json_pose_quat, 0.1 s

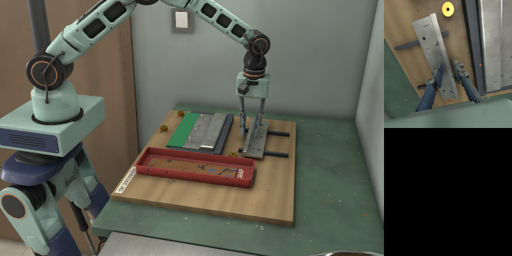R 581 204 57, 0 1 -100, -100 -3 0, 30. Base. Camera 715 -982 644, -24 86 -44, 96 26 0
{"arm": {"position": [0.581, 0.204, 0.057], "rotation": [0.001, -0.716, 0.698, 0.003], "gripper": 0.030}, "base": [0.000, 0.000, 0.000]}

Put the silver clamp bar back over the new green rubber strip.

{"arm": {"position": [0.580, 0.204, 0.055]}}
